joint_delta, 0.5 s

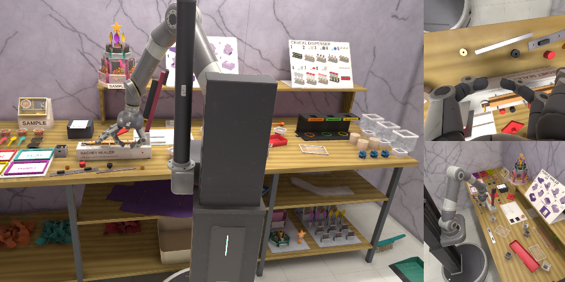R joints -50 29 -1 116 3 34 -58, 380 406 91, 1 15 -99, 3 99 15, 22, tips 0 -24 158, 30 123 158, 0 22 160, -30 124 157. Torso joints 735. Base. Camera -1008 149 739, 91 -8 -40, -6 -100 7

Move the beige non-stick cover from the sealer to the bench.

R363571353311484700902501t500501500i500501499m500500500r500500500
